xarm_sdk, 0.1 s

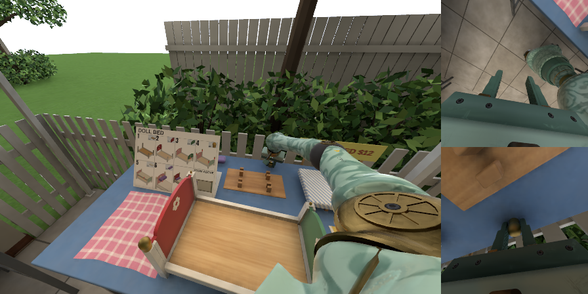R 460 -691 814, 12 -27 -96, 91 42 0, 24. L 338 334 1102, -1 1 -100, -48 -88 0, 50. Base. Head -39 35. Camera 134 -54 1394, 64 -51 -57, -62 -78 0
right.set_servo_cartesian([459.7, -691.4, 814.4, 179.9, 17.1, 114.5])
right.set_gripper_position(189)
left.set_servo_cartesian([337.6, 333.6, 1102.3, -179.9, 0.5, -28.4])
left.set_gripper_position(387)
base.move(0.0, 0.0, 0.0)
head.move(-38.6, 34.8)

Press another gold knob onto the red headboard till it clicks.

right.set_servo_cartesian([459.6, -691.7, 813.0, 180.2, 17.1, 114.6])
right.set_gripper_position(0)
left.set_servo_cartesian([337.8, 333.2, 1102.4, -179.9, 0.5, -28.4])
base.move(0.1, -0.2, 0.0)
